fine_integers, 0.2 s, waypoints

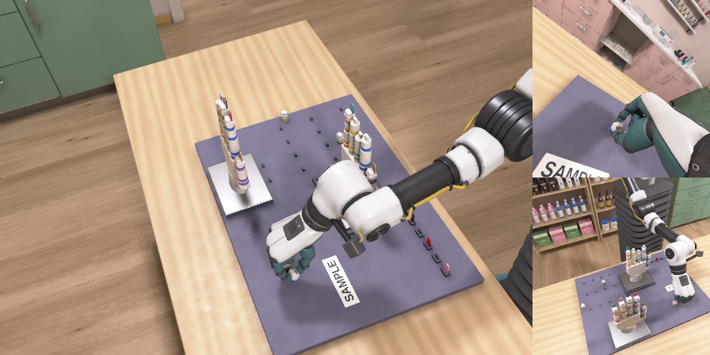R 657 -258 894, 0 0 -100, 97 -26 0, 2, tips 14 34 123, 20 58 126, 7 43 70, -10 40 63, -21 39 56. Base. Camera 885 211 1783, -26 -60 -76, -87 49 -9
65709,-25841,89353,24927,19120,-4,211,1406,3358,12348,2040,5797,12576,654,4341,7049,-961,4028,6262,-2082,3940,5632,0,0,0

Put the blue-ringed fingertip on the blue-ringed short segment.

64978,-26083,93481,24927,19131,-18,0,1729,5194,11657,1986,3792,11761,653,4339,6925,-962,4030,5989,-2063,3987,5475,-20,22,1
